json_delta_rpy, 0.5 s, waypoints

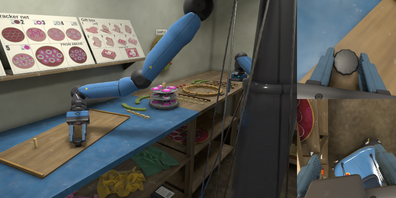R 572 -187 857, 0 0 -100, -42 -91 0, 94. L 23 721 802, -66 -11 -74, -16 99 0, 41. Base. Camera -789 405 1233, 95 1 -30, 0 -100 -1

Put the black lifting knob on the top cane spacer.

{"right": {"position": {"x": 0.1, "y": 0.0, "z": 0.0}}, "left": {"position": {"x": 15.1, "y": -4.3, "z": 21.3}, "rotation": {"roll": 2.5, "pitch": -2.0, "yaw": 3.0}, "grip": 0.36}, "base": {"forward": 0.1, "left": 0.0, "turn_left": 0.0}}
